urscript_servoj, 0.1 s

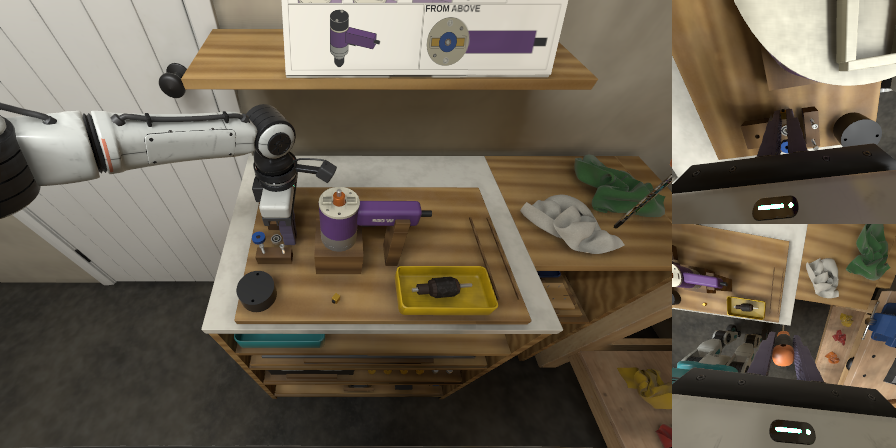R joints 127 64 -96 96 110 -115 -145, 403 -373 391, 0 0 -100, 0 -100 0, 33. L joints 84 19 -105 74 88 -72 -34, 524 98 36, 0 0 -100, -100 1 0, 10. Torso joints 400. Base. Head 0 52. Camera 145 0 562, 62 0 -79, 0 -100 0
servoj([2.2196, 1.1226, -1.6776, 1.6715, 1.9157, -2.0123, -2.5286]) # right
rq_move(190) # right
servoj([1.4594, 0.3327, -1.8246, 1.2956, 1.5429, -1.2602, -0.5973]) # left
rq_move(235) # left
set_torso([0.400])
set_base([0.000, 0.000, 0.0000])
set_head([0.0016, 0.9075])

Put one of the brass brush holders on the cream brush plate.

rq_move(255) # right
servoj([1.4777, 0.3410, -1.8141, 1.3134, 1.5508, -1.2800, -0.5920]) # left
rq_move(243) # left
set_base([0.000, 0.000, 0.0003])
set_head([0.0021, 0.9054])
